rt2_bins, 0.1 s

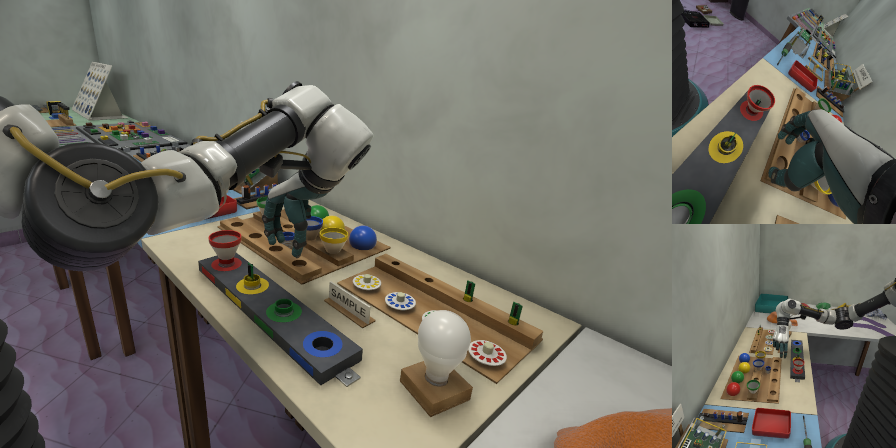R 465 -375 69, -2 2 -100, 37 93 2, 46, tips 15 16 124, 24 77 126, 6 77 126, -10 40 65, -21 39 59. Base. Camera -51 -738 372, 82 42 -39, 48 -88 4

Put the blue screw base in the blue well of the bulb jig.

0 142 137 129 127 127 122 133 128 128 128 128 128 128 128 128 128 128 128 128 128 128 128 128 128 128
